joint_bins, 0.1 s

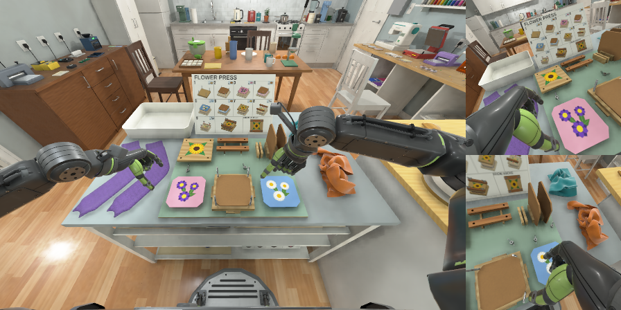R joints 90 49 -84 124 78 -89 128, 412 -122 945, -13 51 -85, 64 -62 -46, 50, tips 15 3 125, 15 92 127, 6 43 75, -10 40 66, -21 39 59. L joints 33 81 -34 129 68 -55 56, 416 256 927, 0 -36 -93, -100 0 0, 54, tips 15 2 125, 15 -90 126, 6 -44 74, -10 -40 66, -21 -39 60. Torso joints 371. Base. Head 0 46. Camera 102 1 1341, 70 0 -72, 0 -100 0

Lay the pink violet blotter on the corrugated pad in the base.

128 125 127 129 125 128 128 111 128 129 128 128 128 128 128 128 128 128 128 128 128 128 128 121 127 124 126 118 137 129 112 128 126 128 128 128 128 128 128 128 128 128 128 128 128 128 128 128 128 128 128 128
